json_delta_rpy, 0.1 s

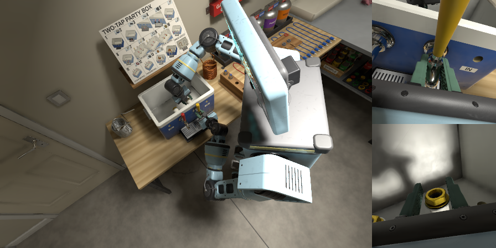R 458 -238 146, -23 -25 -94, -66 -67 34, 42. L 363 -143 163, 68 -63 -36, -68 -73 0, 23. Base. Camera 175 386 1079, 24 -42 -87, -96 -22 -16

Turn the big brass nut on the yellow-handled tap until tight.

{"right": {"position": {"x": 0.8, "y": 1.3, "z": -0.8}, "rotation": {"roll": 6.2, "pitch": -6.1, "yaw": -0.4}}, "left": {"grip": 0.00}}
